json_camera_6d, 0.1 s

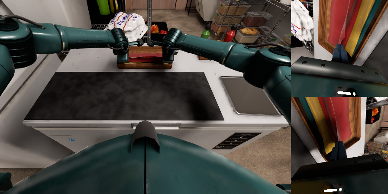R 106 -219 682, 1 0 100, 0 -100 0, 2. L -106 -220 683, 0 0 100, 1 100 0, 2. Base. Head 0 52. Camera 1289, 0 -61 -79
{"right": {"position": [0.106, -0.219, 0.682], "rotation": [-1.000, 0.004, 0.008, -0.004, -1.000, -0.003], "gripper": 0.002}, "left": {"position": [-0.106, -0.220, 0.683], "rotation": [1.000, -0.010, 0.004, 0.010, 1.000, 0.003], "gripper": 0.002}, "base": [0.000, 0.000, 0.000], "head": [-0.002, 0.909]}

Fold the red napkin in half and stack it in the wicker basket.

{"right": {"position": [0.106, -0.214, 0.680], "rotation": [-1.000, 0.004, 0.009, -0.004, -1.000, -0.002], "gripper": 0.000}, "left": {"position": [-0.106, -0.215, 0.680], "rotation": [1.000, -0.004, -0.001, 0.004, 1.000, 0.003], "gripper": 0.000}, "base": [0.000, 0.000, 0.000], "head": [-0.001, 0.909]}
